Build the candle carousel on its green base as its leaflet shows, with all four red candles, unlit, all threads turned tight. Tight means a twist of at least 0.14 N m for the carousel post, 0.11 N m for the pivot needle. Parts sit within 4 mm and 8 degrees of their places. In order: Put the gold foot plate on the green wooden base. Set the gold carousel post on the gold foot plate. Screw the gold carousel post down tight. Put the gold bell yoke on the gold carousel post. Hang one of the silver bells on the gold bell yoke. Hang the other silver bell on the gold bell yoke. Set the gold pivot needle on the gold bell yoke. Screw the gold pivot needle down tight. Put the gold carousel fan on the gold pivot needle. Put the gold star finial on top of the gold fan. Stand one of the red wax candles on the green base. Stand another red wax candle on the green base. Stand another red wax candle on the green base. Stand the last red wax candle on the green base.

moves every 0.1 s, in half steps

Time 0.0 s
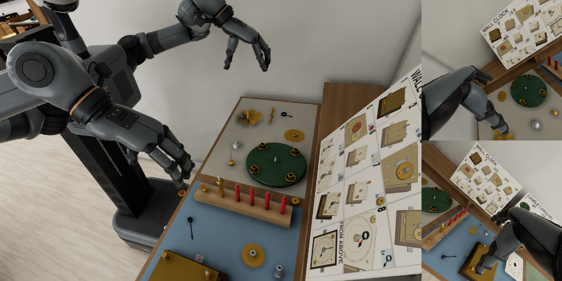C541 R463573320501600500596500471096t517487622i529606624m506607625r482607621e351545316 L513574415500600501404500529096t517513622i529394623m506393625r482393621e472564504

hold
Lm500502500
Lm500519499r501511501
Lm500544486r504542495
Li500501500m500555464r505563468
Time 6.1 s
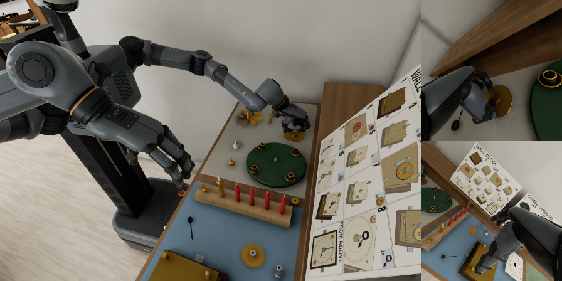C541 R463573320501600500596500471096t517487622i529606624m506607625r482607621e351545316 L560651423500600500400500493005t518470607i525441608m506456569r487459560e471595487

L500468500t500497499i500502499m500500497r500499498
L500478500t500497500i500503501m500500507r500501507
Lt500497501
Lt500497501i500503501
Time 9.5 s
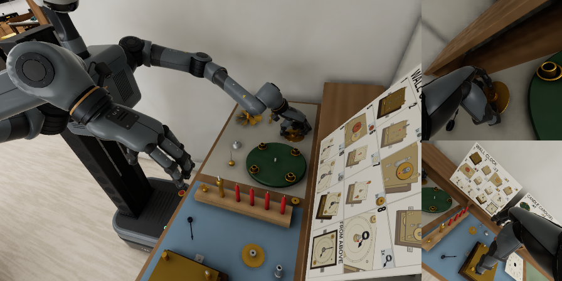C541 R463573320501600500596499471096t517487622i529606624m506607625r482607621e351545316 L560656423500600500400500495020t517479607i526428609m506456575r487460567e471597486

hold
L500500500500498500500t500498500i500503500
L500500500500496500500t500495500i499505500
hold
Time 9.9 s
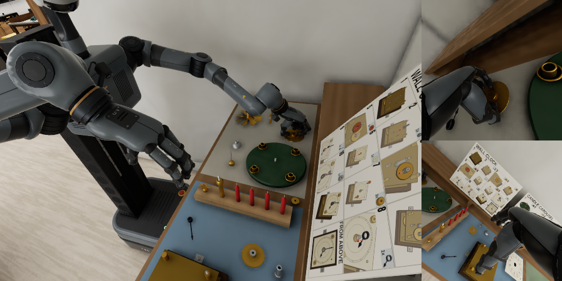C541 R463573320501600500596500471096t517487622i529606624m506607625r482607621e351545316 L560656423500600500400500493015t517476607i526432609m506456575r487460567e471597486

Li499505500
Li499505500
Lt500499500i499505500
Lt500498500i500499500
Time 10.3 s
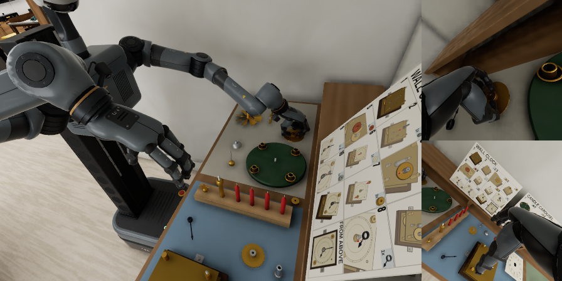C541 R463573320501600500596500471096t517487622i529606624m506607625r482607621e351545316 L560656423500600500400500493011t517473608i525436609m506456575r487460567e471597486

Lt500501500i500501499
Lt501499499i500503498m500500499r500500499
Lt501496499i500506498m500500497r500500497
L499494502i500506498
L499488502t500494498i499506498m500500497r500500497
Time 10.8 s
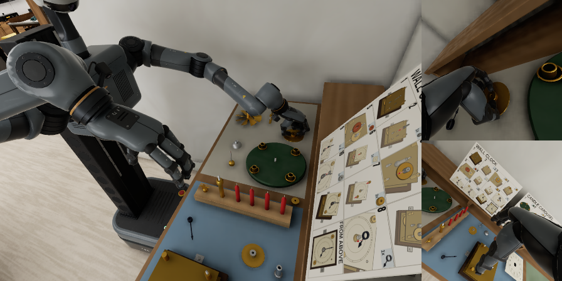C541 R463573320501600500596500471096t517487622i529606624m506607625r482607621e351545316 L560656423500600500400500493009t517473607i525438608m506456572r487460564e471597486

L500478500m500500497r500500497
L500470500t501494498i500506498m500500497r500500497
L502464501t501494498m500500497r500500497
L500464500m500500497r500500497
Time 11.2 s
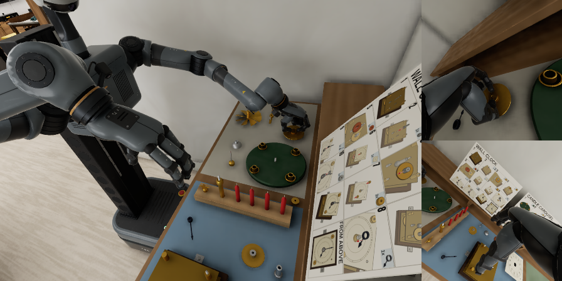C541 R463573320501600500596500471096t517487622i529606624m506607625r482607621e351545316 L560650423500600500400500493008t517472608i525439609m506456569r487460561e471595487

L500476500
Li499507497m500500497r500499498
hold
hold
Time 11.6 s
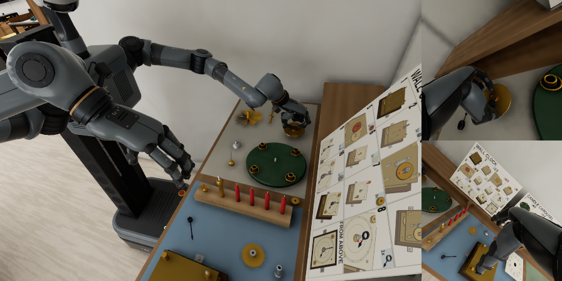C541 R463573320501600500596500471096t517487622i529606624m506607625r482607621e351545316 L560647423500600500400500493008t517472608i525439610m506456565r487459558e472594488

L479468472497500501500m500499498r500499499e504486502
L460438444494500499500e505478498
L452436430492500498500e504486489
L447454426491500500500e503490481
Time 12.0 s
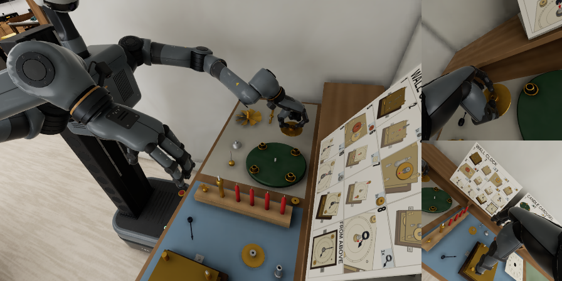C541 R463573320501600500596499471096t517487622i529606624m506607625r482607621e351545316 L553638413501600496400501493008t517472608i525439610m506455563r487458557e473591487

L443478421493500501500
L441494416493500501500
L440512415493500501500
L443522421493500501500
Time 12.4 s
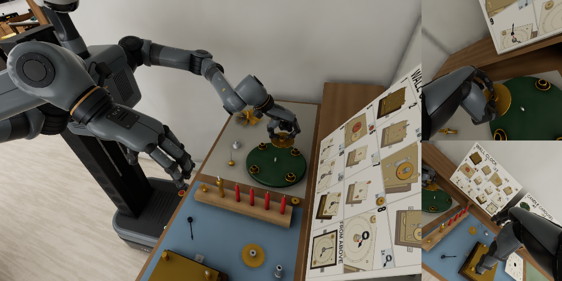C541 R463573320501600500596500471096t517487622i529606624m506607625r482607621e351545316 L540636395501599490400500493008t517472608i525439610m506455563r487458557e472593479

L456534442494500499500
L476538469
L491524488
L498508499
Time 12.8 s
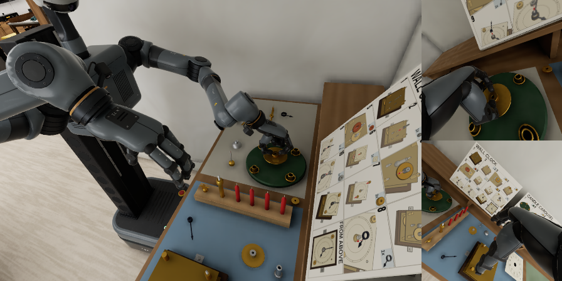C541 R463573320501600500596500471096t517487622i529606624m506607625r482607621e351545316 L534643386501599487400500493008t517472608i525439610m506455563r487458557e470597474

hold
hold
hold
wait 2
L500504500497500501500
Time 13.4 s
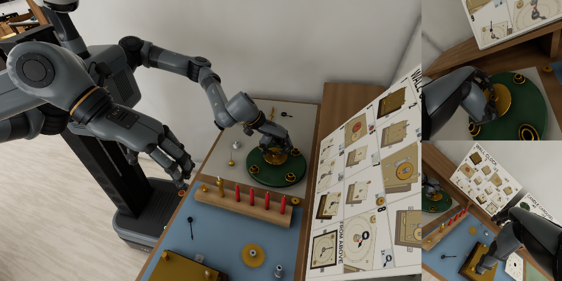C541 R463573320501600500596500471096t517487622i529606624m506607625r482607621e351545316 L534643386501599487400500493008t517472608i525439610m506455563r487458557e470597474

L503510499
L503510499497500501500
L500508500498500499500e501498503
L499508502
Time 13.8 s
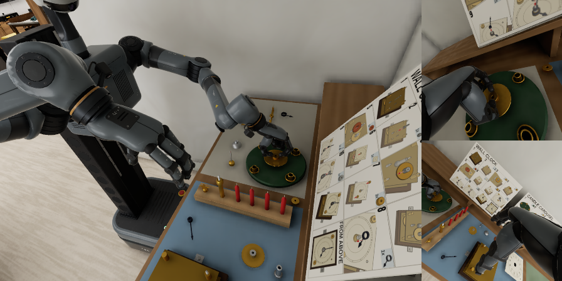C541 R463573320501600500596500471096t517487622i529606624m506607625r482607621e351545316 L534646386501599486400500493008t517472608i525439610m506455563r487458557e470598475

L500506500
L500504500
hold
hold
hold
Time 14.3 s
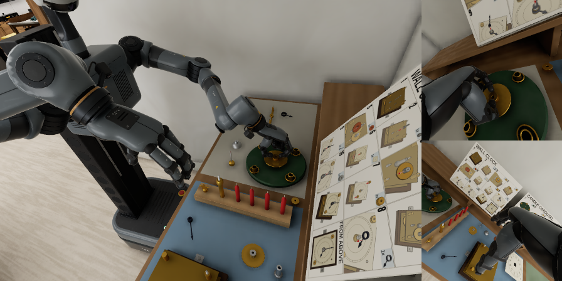C541 R463573320501600500596500471096t517487622i529606624m506607625r482607621e351545316 L534646386501599485400500493008t517472608i525439610m506455563r487458557e470598475

L500506500
L500514500
L498518499
L498518499
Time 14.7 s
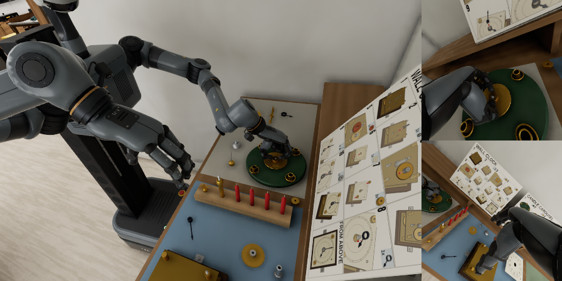C541 R463573320501600500596500471096t517487622i529606624m506607625r482607621e351545316 L534649386501599485400500493008t517472608i525439610m506455563r487458557e469599474

hold
hold
L500500500
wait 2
Rr500499500
Rr502480501
Rr504449488
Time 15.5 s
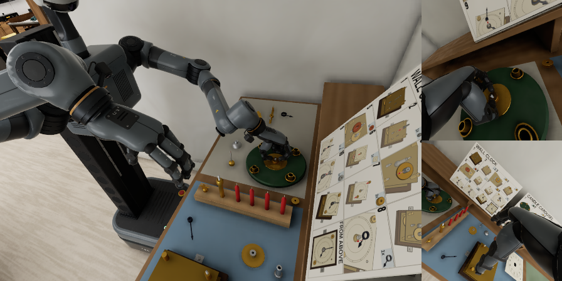C541 R463573320501600500596500471096t517487622i529606624m506607625r483601622e351545316 L534650386501599485400500493008t517472608i525439610m506455563r487458557e469600474

Rr505438458
Rr503459448
Rr500486461
hold
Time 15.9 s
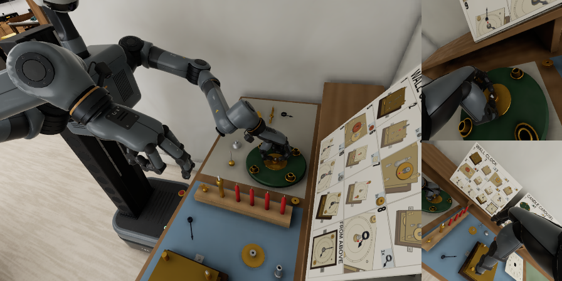C541 R463573320501600500596499471096t517487622i529606624m506607625r487540572e351545316 L534650386501599485400500493008t517472608i525439610m506455563r487458557e469600474

Rr500500495
R501502503500498500500t500503501i500498501m500497500 Lt501496499i499505497r500499500
R510516515500488500500t500508502i499492501m500492500 Lt501499500i500502499
R518532526500476500500t500512502i499489501m500488500 Lt500501500i500499500r500501500
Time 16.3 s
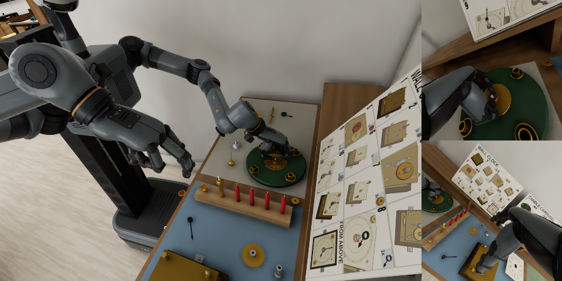C541 R464574322501600500597499475096t517490623i529602625m506603625r487540567e352545316 L534650386501599485400500493008t517472608i525439610m506455563r486457557e469600474

R521540532500470500500t500510501i499488500m500488500 L500500500t500502500i500498500r500501500
R523540533500468500500t500511500i499489500m500488500 L500498500t500503500i500497500
R523538533500468500500t500509500i499488500m500488500 L502494501t500506501i501493500m500501504r500501503
R523538533500470500500t500510500i499488500m500488500 L500486500t500507500i501491499m500500506r500501505
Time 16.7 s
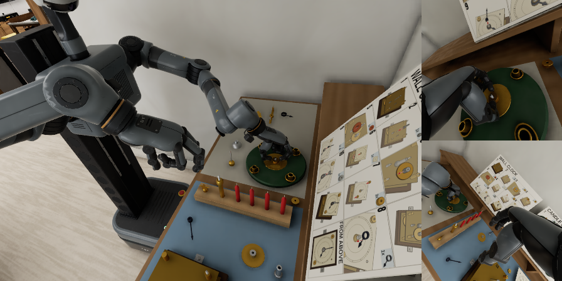C541 R469583329500600500600500498066t517504624i527587625m506588625r487540567e357551313 L534650386501599485400500493014t517475608i526435610m506455564r487459558e469600474

R523538533500470500500t500511500i499489500m500488500 L499460502t501504500m500500506r500501507
R523538533500470500500t500509500i499494500m500489500 L499440502m500500506r500501506
R521538532500470500500t500509500i500495500m500495500 L500456500i500499500m500501505r500500504
R520538534500468500500t500500499 Lm500501504r500500502
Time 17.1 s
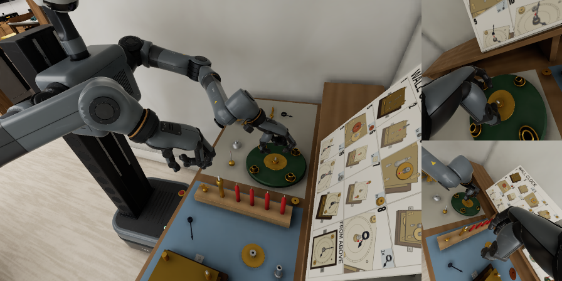C541 R474591336500600500598500521043t517516624i526576625m506574625r487540567e365559309 L534640386501599485400500493021t517479608i526428609m506456572r487460565e470596475

R523538533500470500500t500509499i499492499m500494499r500500498 Lr500500501
R523538533500470500500t500503500i500498500m500499500r500499500 Lr500500501
R523538533502470501500t500507499i500497499m500496499r500500499 Lm500500501
R523538533503470499500t500499500i500502500m500502500r500500501
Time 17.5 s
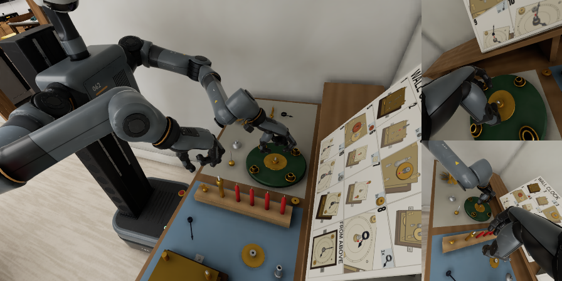C541 R479600343499600500590500544034t517521623i526571624m506572624r487540566e373568308 L534640386501599485400500493021t517479608i526428609m506456574r487460566e470596475

R521538532501470498500t500499500
R519538531500470500500
R520538529500470500500
R517540527500474500500
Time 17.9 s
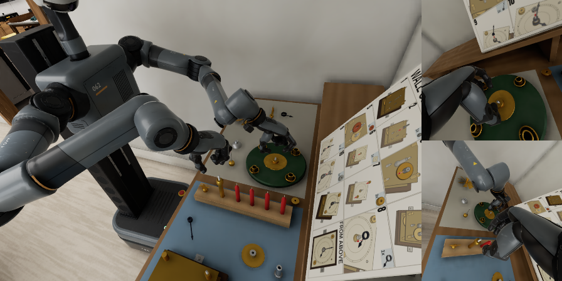C541 R484609350500600500577500563036t517521623i526573624m506573624r487540567e383576309 L534640386501599485400500493021t517479608i526428609m506456575r487460567e470596475

R511538517500484500500
R505536507
R501522503
hold
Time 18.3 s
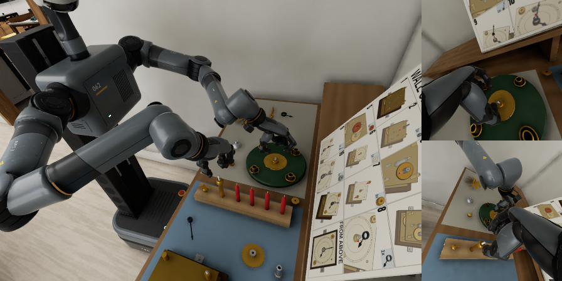C541 R486616353499600500573500569036t517521623i526573624m506573624r487540567e385580310 L534640386501599485400500493021t517479608i526428609m506456575r487460567e470596475

hold
hold
hold
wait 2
R500518500
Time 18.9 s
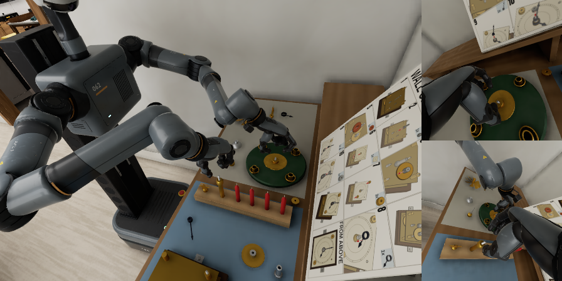C541 R486616352500600500573500569036t517521623i526573624m506573624r487540567e385580310 L534640386501599485400500493021t517479608i526428609m506456575r487460567e470596475

R501534498
R501540498
R501538498
R500538500e496508500
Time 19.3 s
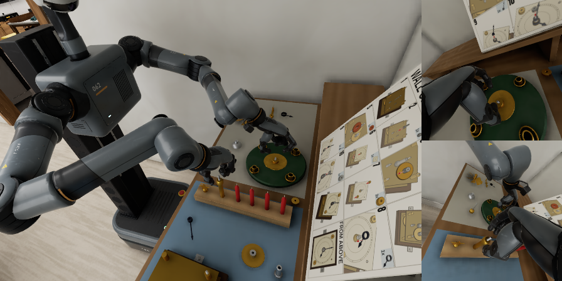C541 R486625352499600500573500569036t517521623i526573624m506573624r487540567e385583310 L534641386501599485400500493021t517479608i526428609m506456575r487460567e470596475

R499534502
R500520500
hold
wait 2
Rt500505500i500496500m500496500
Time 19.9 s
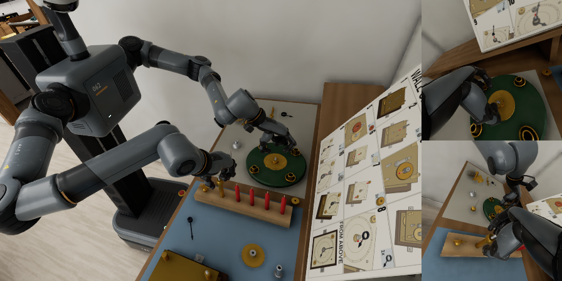C541 R486629352500600500573500569036t517521623i526573624m506573624r487540567e384584310 L534640386501599485400500493021t517479608i526428609m506456575r487460567e470597475

hold
R500502500i500496500m500496500
Rt500504500i500496500m500496500
R499502502i500496500m500496500
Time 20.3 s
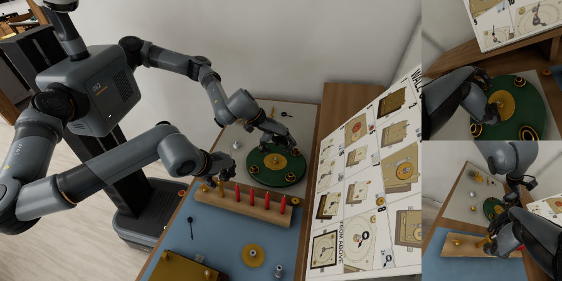C541 R486629352500600500573500569026t517526623i525568624m506568624r487540567e384584310 L534640386501599485400500493021t517479608i526428609m506456575r487460567e470597475

R499502502t500503500i500496500m500496500
Rt500503500i500496500m500496500
Rt500504500i500496500m500496500
R500500500t500504500i500496500m500496500
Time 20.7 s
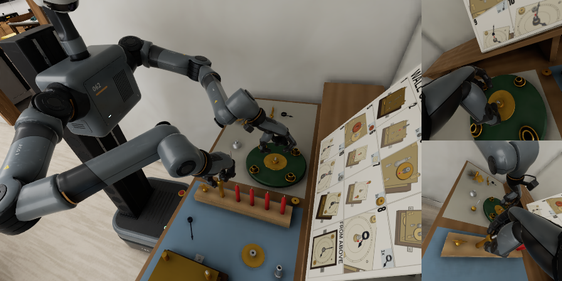C541 R486629352500600500573500569017t517529624i525563624m506563624r487540567e384584310 L534640386501599485400500493021t517479608i526428609m506456575r487460567e470597475

Rt500499500i500496500m500501500
Rt500503499i500499499m500499499
Rt501510498i500497499m500496499r500500498
Rt501513497i500497499m500495499r500500497
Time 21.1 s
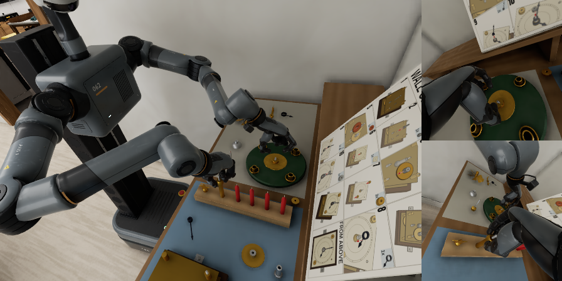C541 R486629352500600500573500569015t517531623i525562624m506563624r487540566e384584310 L534640386501599485400500493021t517479608i526428609m506456575r487460567e470597475

Rt501511497i500496499m500495498
R500494500i500494498m500494497r500500497
R500486500r500500497
R500470500t501510497r500500497
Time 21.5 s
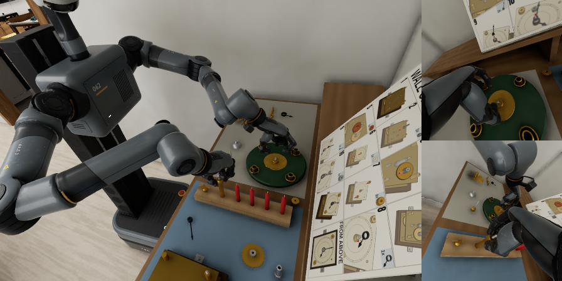C541 R486627352499600500573500569014t517531623i525561624m506562624r487540562e384584310 L534641386501599485400500493021t517479608i526428609m506456575r487460567e470597475

R500460500
R500454500t501512497m500494498r500500497
R499456502t501514496i499493498m500493498
R499472502t501515495m500492497r500501497
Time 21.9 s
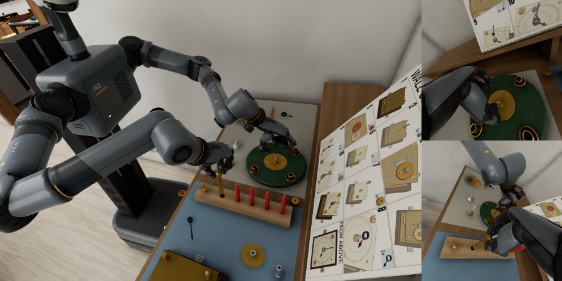C541 R486618352500600500573500569014t517532623i525561624m506562624r487540559e385581310 L534640386501599485400500493021t517479608i526428609m506456575r487460567e470597475

hold
Rr500501499
Ri499492498r500501499
R497492496 L496494498
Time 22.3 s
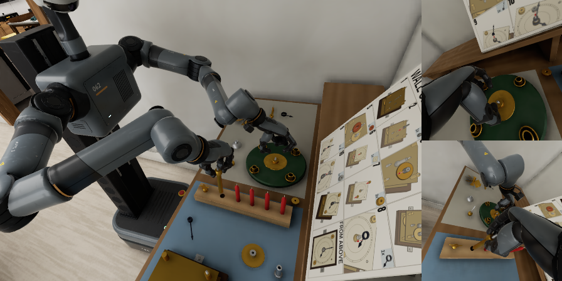C541 R486618352500600500573500569013t517532623i525561625m506562624r487542557e385581310 L534640386501599486400500493021t517479608i526428609m506456575r487460567e470597475

R494460478 L481470485e505484496
R489426458 L461444472e507474488
R484410450 L449432463
R482406449 L447436460
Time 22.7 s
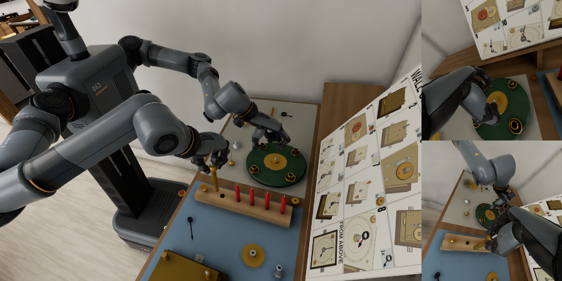C541 R483602343500600500573500569013t517532623i525561625m506562624r487542556e383575309 L526629380502599485400501492021t517479608i526428609m506456575r487460567e471592473

R485408448 L445442459
R486414454 L449450461
R490448472 L466470475
R496482491 L489490492
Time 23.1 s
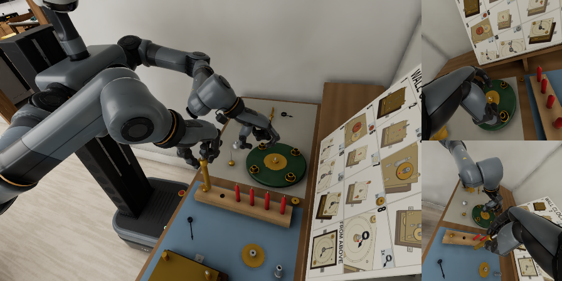C541 R480588335500600501573500569013t517532623i525561625m506562624r487542556e382570309 L517620373502599486400501492021t518479608i526428609m506456575r487460567e471589467

R502498501
hold
hold
hold
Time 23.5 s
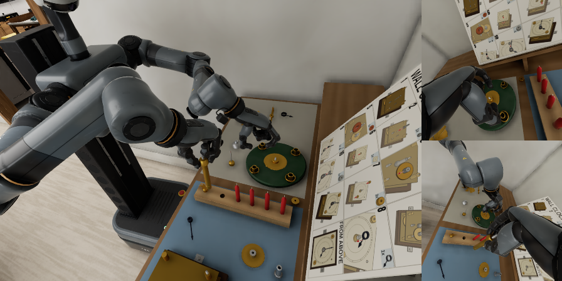C541 R481588335500600500573500569013t517532623i525561625m506562624r487542556e382570309 L517620373501599485400500493021t518479608i526428609m506456575r487460567e471589466

B500500497
B500500487
B500500472
R497498496 L497498496 B500500456
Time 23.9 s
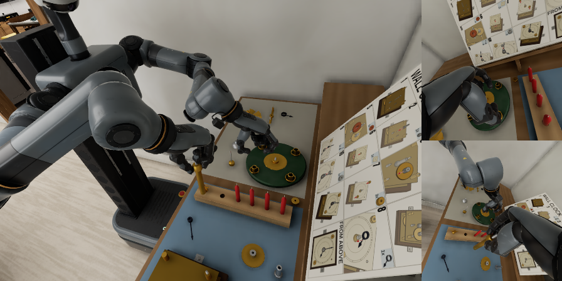C541 R475588330499600500576500565013t517532623i525561625m506562624r487542556e377570308 L514621366500599485400500498021t518479608i526428609m506456575r487460567e472589463

R494498494 L494498494 B500500444
R496498495501502498500 B500500436
B500500431
R499498502 L500500500 B500500428
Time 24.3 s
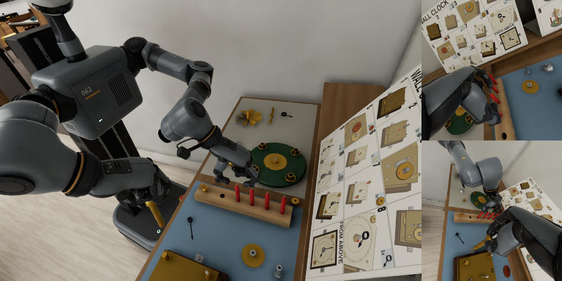C541 R451588310500600501588500548013t517532623i525561625m506562624r487542556e352570308 L496620337498599486402500517021t518479608i526428609m506456575r487460567e474589442

B500500428
B500500429
R497498501 B500500436
B500500445
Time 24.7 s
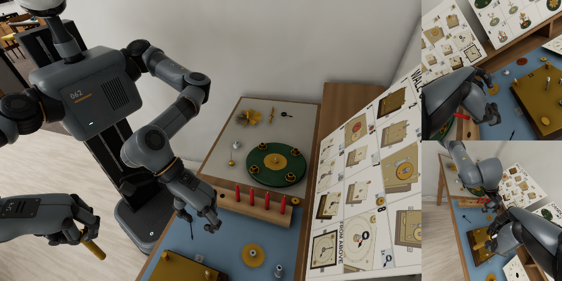C541 R422588295500600501596499529013t517532623i525561625m506562624r487542556e325570314 L472621312495599487407500537021t518479608i526428609m506456575r487460567e472589419

R503498504t502514496m500491496r500501500 L501498503 B500500458
R504498505499500502500 L504498505 B500500470
B500500484
R505500503 L505500503 B504500496
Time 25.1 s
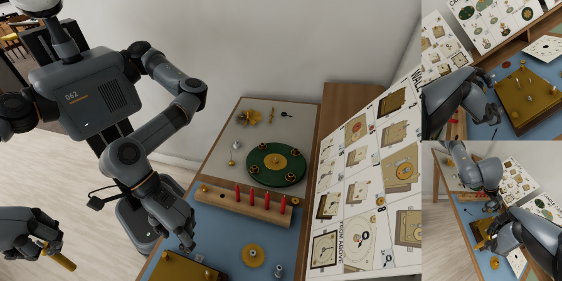C541 R411588291500600500598500521013t517531623i525561625m506562624r486543556e313570319 L462620305494599487410501544021t518479608i526428609m506456575r487460567e469589409

B516500501
R505500498 B531500502
B541500501
B544500500
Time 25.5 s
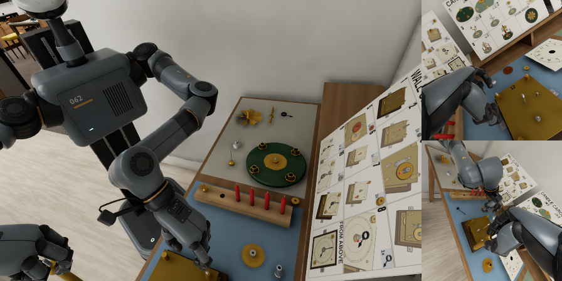C541 R422588281500600500598500521013t517531623i525561625m506562624r486543556e321570310 L472620295494599487410500544021t518479608i526428609m506456575r487460567e478589401

B538500500
B526500500
B510500501
B501500505
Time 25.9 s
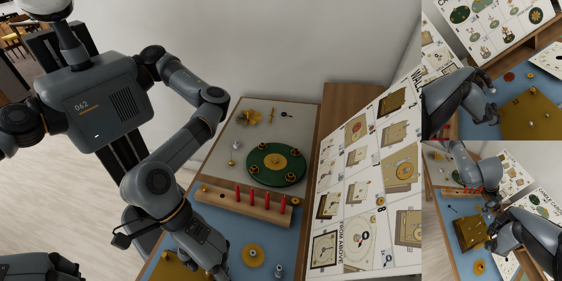C541 R429589274499600501598500522013t517531623i525561625m506562624r486543556e329570301 L479621288494599487410500544021t518479608i526428609m506456575r487460567e486589392

L493494508 B499500513
B499500522
L507506499 B500500531
R506500501500498500500 B500500539
